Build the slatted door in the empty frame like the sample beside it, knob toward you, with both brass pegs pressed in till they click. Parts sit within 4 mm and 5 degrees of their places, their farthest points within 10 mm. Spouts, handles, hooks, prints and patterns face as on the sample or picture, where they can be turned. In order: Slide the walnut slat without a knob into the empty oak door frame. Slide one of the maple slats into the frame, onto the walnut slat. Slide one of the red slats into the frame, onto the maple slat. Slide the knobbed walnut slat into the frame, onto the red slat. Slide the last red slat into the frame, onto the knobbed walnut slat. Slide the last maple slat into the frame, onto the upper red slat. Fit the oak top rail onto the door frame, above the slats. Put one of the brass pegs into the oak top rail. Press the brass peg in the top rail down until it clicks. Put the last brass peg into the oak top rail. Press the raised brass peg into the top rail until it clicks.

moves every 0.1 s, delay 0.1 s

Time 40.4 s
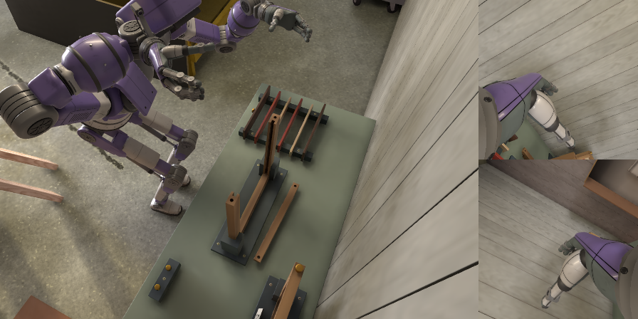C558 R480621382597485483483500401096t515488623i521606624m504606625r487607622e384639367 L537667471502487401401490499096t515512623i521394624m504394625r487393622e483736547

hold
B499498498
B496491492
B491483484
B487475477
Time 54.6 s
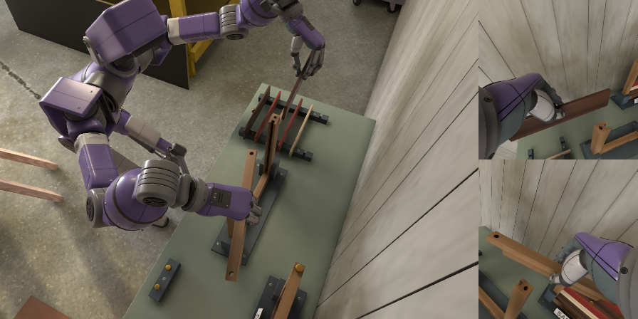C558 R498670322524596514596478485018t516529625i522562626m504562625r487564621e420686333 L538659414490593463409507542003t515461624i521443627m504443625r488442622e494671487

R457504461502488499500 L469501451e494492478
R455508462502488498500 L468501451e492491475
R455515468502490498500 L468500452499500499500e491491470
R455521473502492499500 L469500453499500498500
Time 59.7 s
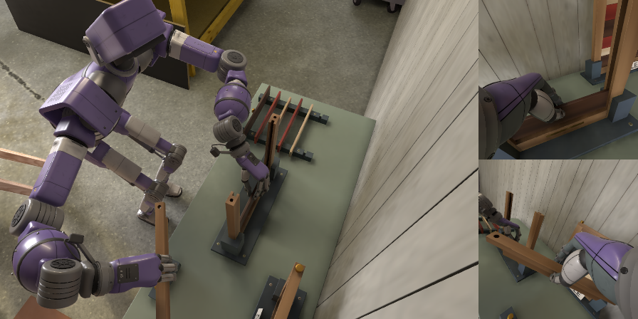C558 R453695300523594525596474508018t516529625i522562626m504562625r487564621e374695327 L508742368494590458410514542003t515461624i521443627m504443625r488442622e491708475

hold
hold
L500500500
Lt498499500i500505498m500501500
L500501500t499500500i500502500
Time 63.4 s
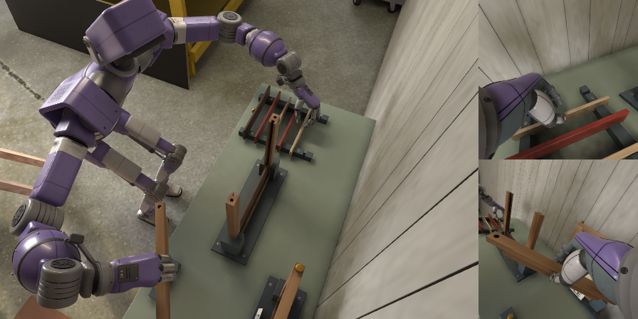C558 R453695300523594525596474508018t516529625i522562626m504562625r487564621e374695327 L558751447488593465410505543018t515469624i521436626m504436625r487436622e488705527

L499517500
L500509500
hold
hold
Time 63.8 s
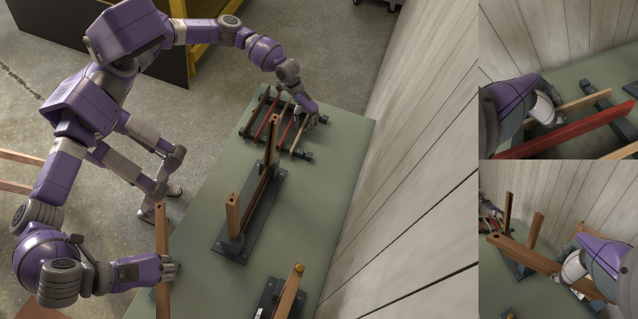C558 R453695300523594525596474508018t516529625i522562626m504562625r487564621e374695327 L558757447489593465410505543018t515469624i521436626m504436625r487436622e487709526

hold
Lt501491500i500506500m500507500r500507500
hold
Li500506500m500507500
Li500505500
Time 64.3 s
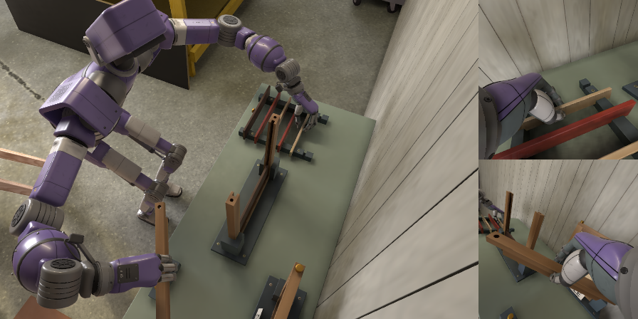C558 R453695300523594525596474508018t516529625i522562626m504562625r487564621e374695327 L558757447489593465410505543006t516463625i521441626m504442626r487442622e487709526

Lt500496499i499507498m499504499
Lt499493498i499509497m499504498
Lt499490498i499509497m500505498
Lt500487497
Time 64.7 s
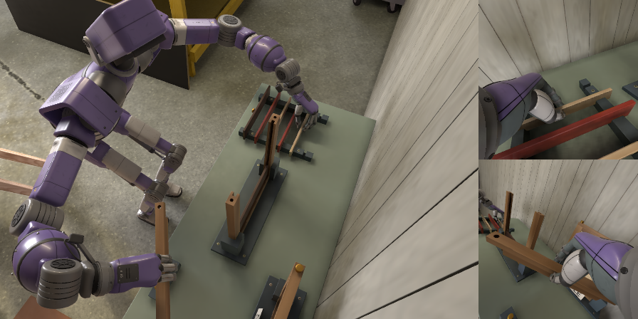C558 R453695300523594525596474508018t516529625i522562626m504562625r487564621e374695327 L558757447489593465410505543004t515464625i521445626m503444625r488443622e487709526

Lt500484495m501504498
Lt501483494
hold
hold
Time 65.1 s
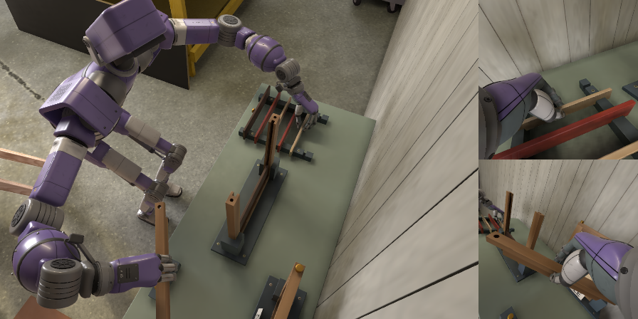C558 R453695300523594525596474508018t516529625i522562626m504562625r487564621e374695327 L558757447489593465410505543003t515462625i521444626m504444626r488443622e487709526

L500494500e500495502
L500485500e501490503
L500473500
L500464500
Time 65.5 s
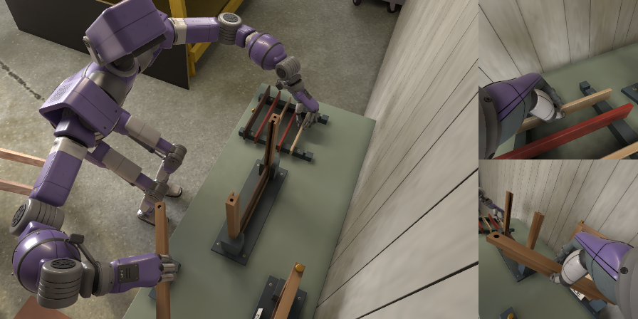C558 R453695300523594525596474508018t516529625i522562626m504562625r487564621e374695327 L558753447489593465410505543003t515462625i521444626m504444626r488443622e488707526

L499453499
L498447499
L496442498e503476501
L494442497e503474500
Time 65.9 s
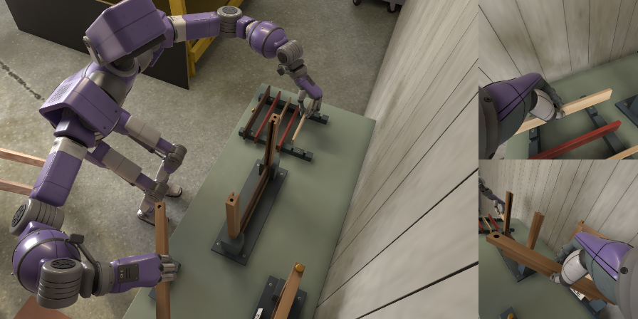C558 R453695300523594525596474508018t516529625i522562626m504562625r487564621e374695327 L557734447489593465410505543003t515462625i521444626m504444626r488443622e488700527

L493443496e503475498
L493442496e503474496
L494443496
L494442496
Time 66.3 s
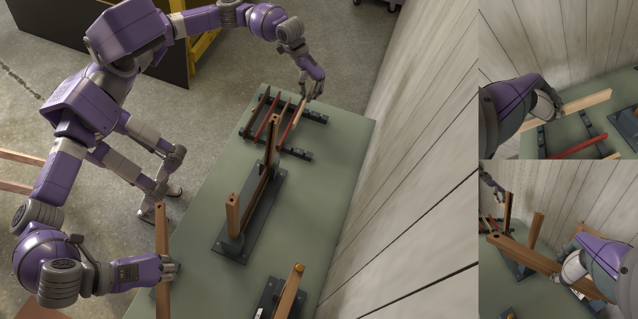C558 R453695300523594525596474508018t516529625i522562626m504562625r487564621e374695327 L555711445489593465410505543003t515462625i521444626m504444626r488443622e490690527

L493445496
L493445495
L491444492
L489445489e501468481
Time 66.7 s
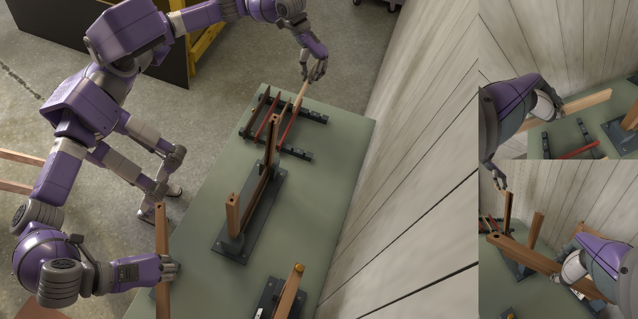C558 R453695300523594525596474508018t516529625i522562626m504562625r487564621e374695327 L552687443489593465410505543003t515462625i521444626m504444626r487443622e491680522

L486450482
L482455475500500499500
L478470465
L476485458499500499500
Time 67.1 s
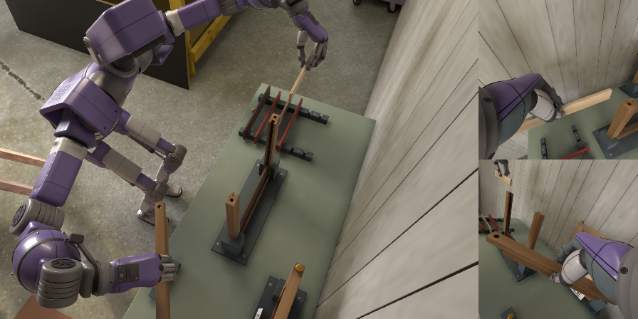C558 R453695300523594525596474508018t516529625i522562626m504562625r487564621e374695327 L545668435489593465410505543003t515462625i521444626m504444626r487442622e491668513

L474495451499500499500
L473500450499500499500e501492476
L472501450499500499500e500491474
L473501451499500498500e499491471
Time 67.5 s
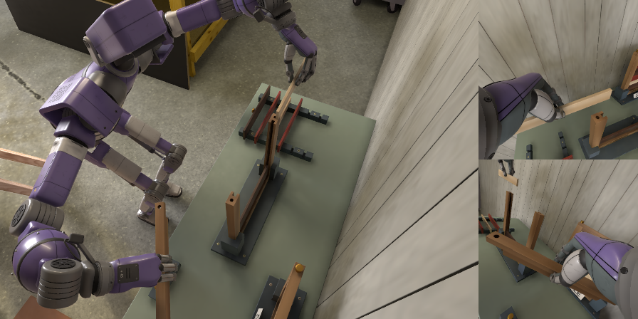C558 R453695300523594525596474508018t516529625i522562626m504562625r487564621e374695327 L535666415490593465410507543003t515462625i521444626m504444626r487442622e492664503

L472501450e498492466
L473501451e496492465
L473501451499500499500e494491463
L473501451
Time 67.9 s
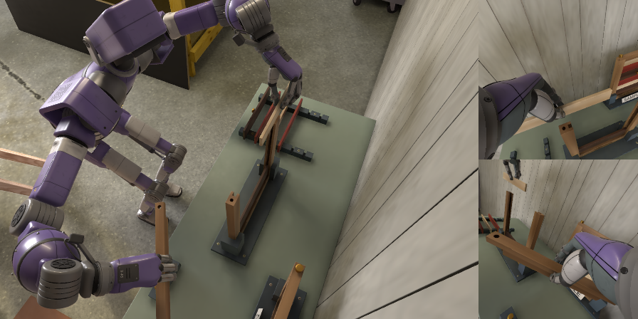C558 R453695300523594525596474508018t516529625i522562626m504562625r487564621e374695327 L523666395492593464410509542003t515462625i521444626m504444626r487442622e491660490

L473501452499500499500
L475503454499500499500
L478506460
L481510466499500499500
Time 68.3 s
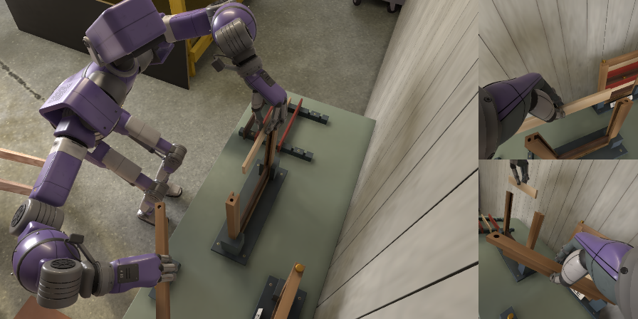C558 R453695300523594525596474508018t516529625i522562626m504562625r487564621e374695327 L513667375493593463410510542003t515462625i521444626m504444626r487442622e487658474

L489513480
L495514491e500503496
L499509498
hold
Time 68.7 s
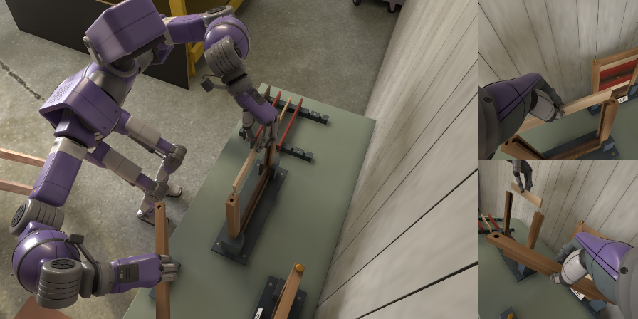C558 R453695300523594525596474508018t516529625i522562626m504562625r487564621e374695327 L509672367494593463410511542003t515462625i521444626m504444626r487442622e485659467

hold
L500500501
L500501501
L501504501501500502500
L501507501502500504500
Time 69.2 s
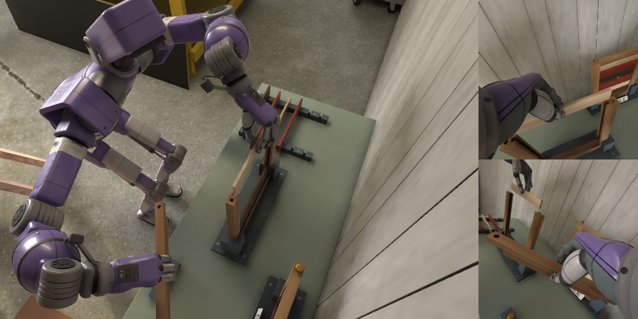C558 R453695300523594525596474508018t516529625i522562626m504562625r487564621e374695327 L508673368494592462410511542003t515462625i521444626m504444626r487442622e485659467

L500507501502500505500
L500506501
L500504501
L500504500500500501500
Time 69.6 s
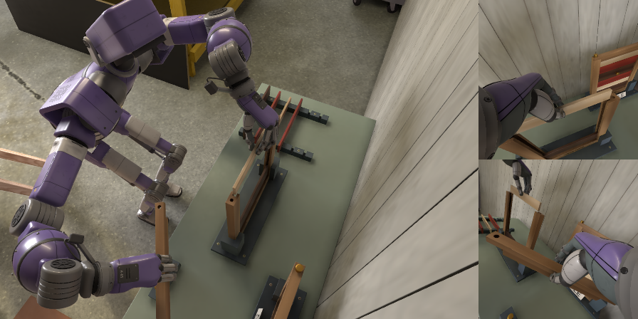C558 R453695300523594525596474508018t516529625i522562626m504562625r487564621e374695327 L508675368489593465410505542003t515462625i521444626m504444626r487442622e485660466

L500505500
L500507500
hold
hold
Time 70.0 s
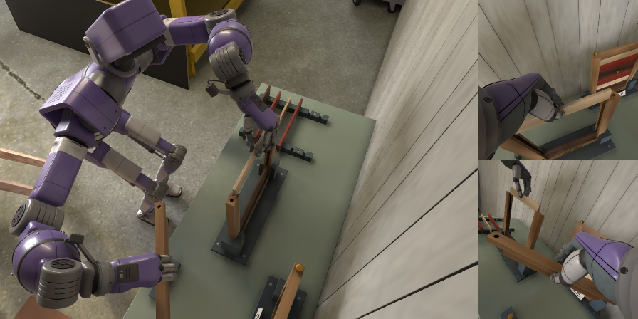C558 R453695300523594525596474508018t516529625i522562626m504562625r487564621e374695327 L508678368488593464410505542003t515462625i521444626m504444626r487442622e486662467

hold
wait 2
L500507500
L499517499
L500532499
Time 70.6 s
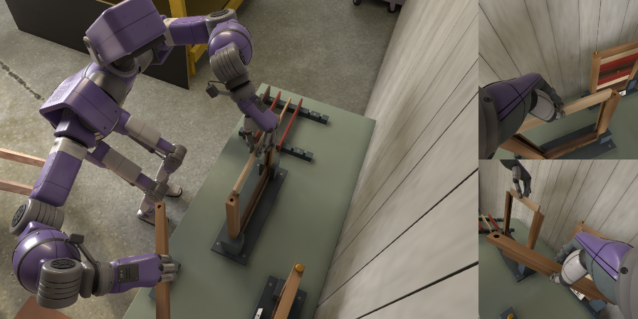C558 R453695300523594525596474508018t516529625i522562626m504562625r487564621e374695327 L508679368488593464410505542003t515462625i521444626m504444626r487443622e486662467

L500542500501500500500e509520506
L501549500e509522507
L500551500e509525507
L500553500e508528507
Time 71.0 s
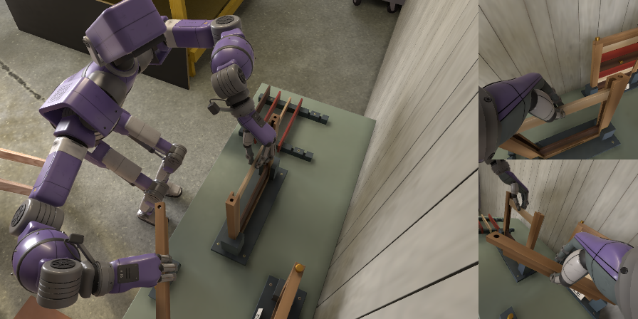C558 R453695300523594525596474508018t516529625i522562626m504562625r487564621e374695327 L508694368488593465410505542003t515462625i521444626m504444626r487442622e490670469

L500553500e506526505
L500551500
L500550500
L500547501
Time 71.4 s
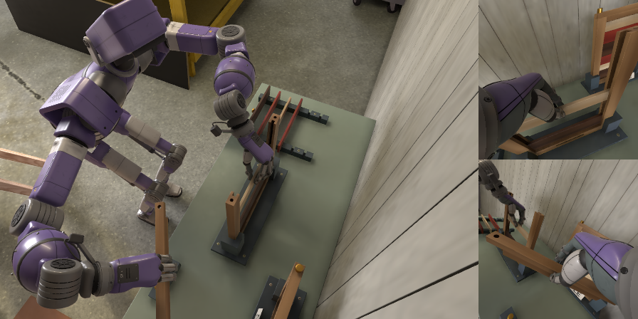C558 R453695300523594525596474508018t516529625i522562626m504562625r487564621e374695327 L508716368488593465410505542003t515462625i521444626m504444626r487442622e492681471

L500539500e501520501
L500526500e500512500
L500515500e500507500
hold
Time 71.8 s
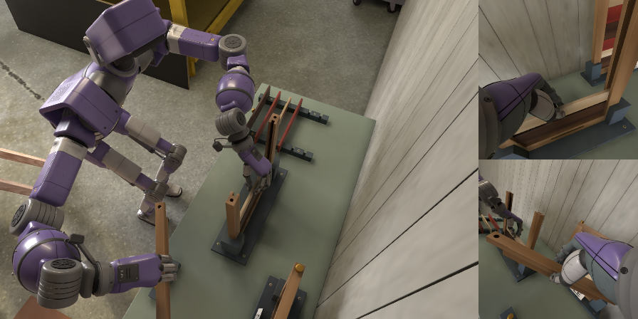C558 R453695300523594525596474508018t516529625i522562626m504562625r487564621e374695327 L508732368488593465410504542003t515462625i521444626m504444626r487442622e493689471

hold
hold
hold
L500501500t499499500i500504499m500501500
Lt501500500i500501500m500501500
